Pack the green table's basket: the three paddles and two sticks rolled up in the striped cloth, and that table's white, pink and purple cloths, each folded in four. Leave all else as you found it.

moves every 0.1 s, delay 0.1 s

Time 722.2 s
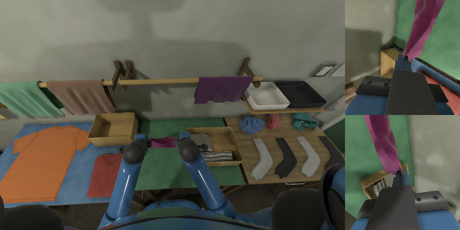C552 R513661337498574567498433574006e554654239 L462661336498574568503568426003e440653229 E497552

hold
R501501500498502500500 L502501504498503500500
R502502500497505501500 L504502509497506501500
R503503500497508501500 L504503514497507501500
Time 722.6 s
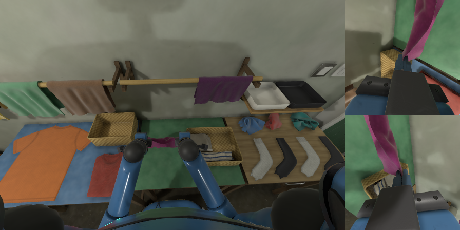C552 R513661337499575566500434575006e553654239 L462661337500575566500566425003e440653230 E497552

R504504500496509500500 L504504515496508501500
R504504500495510500500 L505504516496510500500
R504505500496510500500 L505505518496511500500
R504505500496510500500 L506505518495511501500
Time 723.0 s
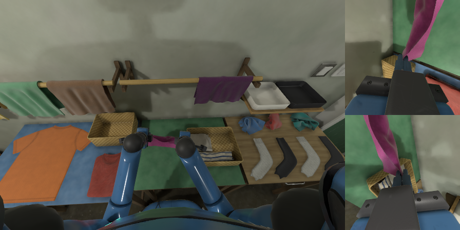C552 R515663337507579561511439578006e551654243 L465663344508579561489562422003e443654238 E497552

R504505500496511500500 L507505518495511501500
R504505500496512501500 L507505518496511500500
R503505500496511501500 L507505519496511500500
R502505500496510501500 L506505518496510501500
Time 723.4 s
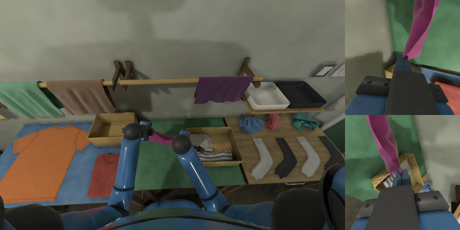C552 R516666337517583554525444579006e548654247 L468666353517583554475556421003e445653249 E497552

R501505500496510501500 L507505516497510501500
R501506500496510501500 L508505516497510502500
R501506500497511502500 L508505517497510502500
R500505500497511502500 L510505517497511502500
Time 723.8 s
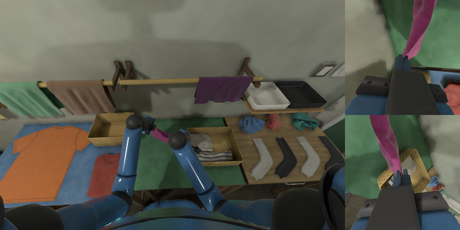C552 R517668337523586546539449577006e545653251 L471668360523586546461551423003e447651260 E497552

R500505501497512502500 L511506518497512502500
R499506501497512503500 L511506518497512503500
R499507500497511503500 L511506517497512502500
R499507500497510502500 L510506515498510502500
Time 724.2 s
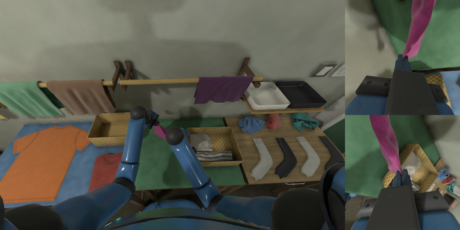C552 R517671337527589537554454570006e542652255 L476671368527589537446546430003e448647271 E497552

R499506500498509501500 L508506512498509502500
R499506500498507501500 L506507508498507501500
R499507499498504501500 L503507505499504500500
R497508497498502501500 L500507501499502500500
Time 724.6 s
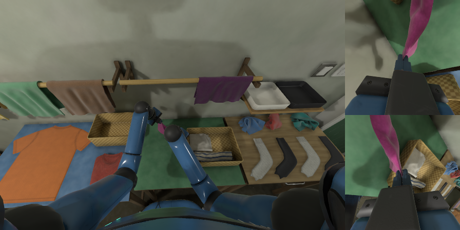C552 R516674337529591530563458565006e540652258 L480674373530591530436542435003e450644279 E497552

R495508495 L496507496499501501500
R492508493499500501500 L493508492499500501500
R490508490 L490508490499500501500
R490509489499500501500 L489509489499500502500
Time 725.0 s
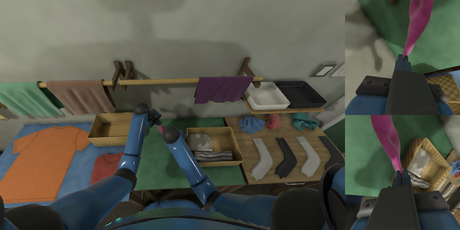C552 R514678335529592528565460565006e540652258 L477678371529591529435541436003e449644278 E497552

R490509489499500502500 L490509489
R491509489 L491508490499500501500
R491509490 L491509490
R491508491499500500500 L491509491
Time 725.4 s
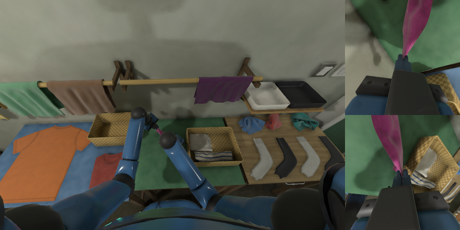C552 R509682330527592527565461565006e541652255 L473682367527592527434539435003e448646274 E497552

R491508491499500501500 L491509491499500501500
R491509491 L491509491
R492510491 L491509491
R492510491 L491510490
